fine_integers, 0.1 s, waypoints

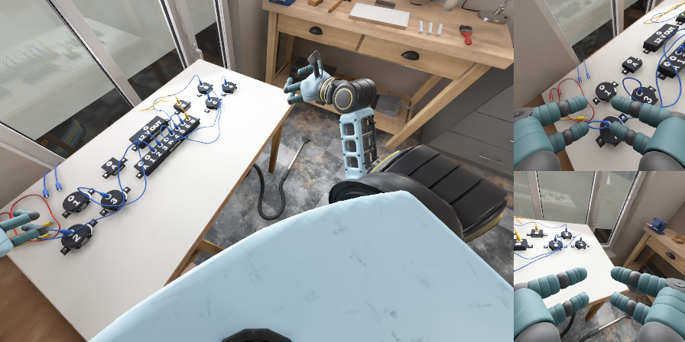R 492 -392 234, 93 0 -36, 11 -95 28, 25, tips 19 -21 109, 19 21 109, -19 21 109, -19 -21 109. L 460 396 182, 78 0 -62, -18 -96 -23, 26, tips 19 21 109, 19 -21 109, -19 -21 109, -19 21 109. Base. Head -30 61. Camera 107 -29 576, 41 -24 -88, -51 -86 0
49152,-39248,23357,24339,3701,16632,2547,1857,-2110,10912,1857,2058,10948,-1857,2113,10925,-1857,-2084,10904,46001,39599,18166,-26875,4064,-12952,2579,1854,2104,10907,1857,-2095,10914,-1857,-2055,10875,-1857,2076,10901,0,0,0,-5299,10731

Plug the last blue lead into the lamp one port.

49251,-39531,23197,24306,3636,16745,2549,1857,-2094,10909,1857,2062,10939,-1857,2118,10915,-1857,-2090,10895,46084,39326,18241,-26854,4083,-12948,2545,1854,2068,10905,1857,-2059,10903,-1857,-2062,10867,-1857,2146,10891,-228,819,-255,-5144,10696
